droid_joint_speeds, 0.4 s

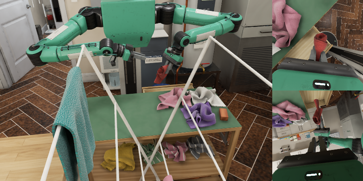R joints 69 42 -80 129 98 -32 161, 391 52 1056, -12 91 -39, -99 -10 8, 13. L joints 72 71 -88 142 -98 63 16, 348 192 939, 0 -41 -91, -81 -54 24, 11. Torso joints 651. Base. Camera 1498 -81 1531, -85 7 -53, 10 99 -4

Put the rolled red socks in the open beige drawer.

[0.00, 0.00, 0.00, 0.00, 0.00, 0.00, 0.00, 0.88, -0.21, 0.03, -0.10, 0.04, -0.33, -0.04, 0.69, 0.95, 0.000, 0.000, 0.000, 0.000]
